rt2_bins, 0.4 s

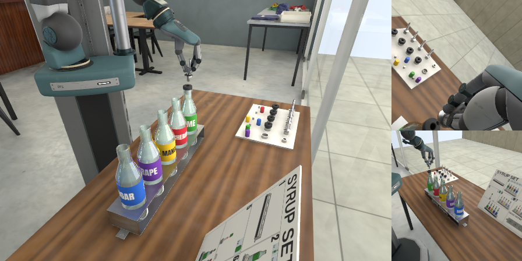R 236 370 281, 0 1 -100, 46 89 1, 0, tips 15 39 124, 25 53 126, 6 54 125. Base. Camera 935 236 506, -82 18 -54, 22 97 -1

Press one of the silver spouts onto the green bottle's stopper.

0 127 126 128 128 128 128 255 129 126 129 128 129 128 128 130 129 128 128 128
